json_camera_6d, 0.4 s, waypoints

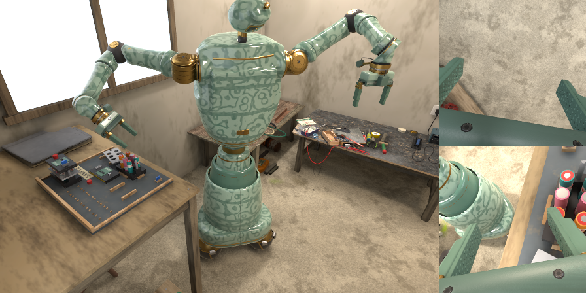R -371 -30 1082, 73 62 28, -20 59 -78, 78. L 589 -174 1042, 1 86 50, 98 -11 17, 110. Base. Camera 629, 0 -86 -50
{"right": {"position": [-0.371, -0.030, 1.082], "rotation": [0.651, -0.515, -0.558, -0.205, 0.589, -0.782], "gripper": 0.078}, "left": {"position": [0.589, -0.174, 1.042], "rotation": [-0.202, -0.493, 0.847, 0.979, -0.106, 0.172], "gripper": 0.110}, "base": [0.000, 0.000, 0.000]}

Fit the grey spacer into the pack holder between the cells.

{"right": {"position": [-0.421, -0.025, 1.095], "rotation": [0.740, 0.063, -0.670, -0.606, 0.494, -0.623], "gripper": 0.078}, "left": {"position": [0.590, -0.174, 1.041], "rotation": [-0.202, -0.493, 0.846, 0.979, -0.105, 0.172], "gripper": 0.110}, "base": [0.000, 0.000, 0.000]}
